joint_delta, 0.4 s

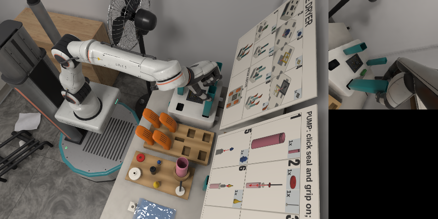R joints 8 15 72 -112 -83 87, 726 62 228, 58 0 -81, 1 100 0, 20, tips 22 38 176, 21 94 178, 9 63 90, -15 60 80, -31 59 73. Torso joints 280. Base. Camera 731 -470 979, -19 46 -87, 95 30 -4

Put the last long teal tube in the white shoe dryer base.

R500499507503505492485t502524493i504475492m500500500r500500500l501500500 B500500500
